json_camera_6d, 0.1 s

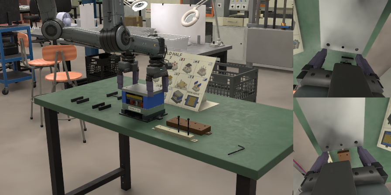R 53 -27 1782, 5 97 25, 67 -22 70, 94. L -93 -63 1910, -3 95 31, -67 21 -71, 94. Base. Camera 622, -2 -96 -29
{"right": {"position": [0.053, -0.027, 1.782], "rotation": [-0.736, -0.133, 0.664, 0.675, -0.220, 0.704], "gripper": 0.094}, "left": {"position": [-0.093, -0.063, 1.910], "rotation": [0.738, 0.233, -0.633, -0.674, 0.212, -0.708], "gripper": 0.094}, "base": [0.000, 0.000, 0.000]}

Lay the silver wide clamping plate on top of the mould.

{"right": {"position": [0.054, -0.027, 1.782], "rotation": [-0.742, -0.131, 0.658, 0.668, -0.230, 0.707], "gripper": 0.094}, "left": {"position": [-0.092, -0.064, 1.913], "rotation": [0.745, 0.222, -0.629, -0.667, 0.230, -0.708], "gripper": 0.094}, "base": [0.000, 0.000, 0.000]}
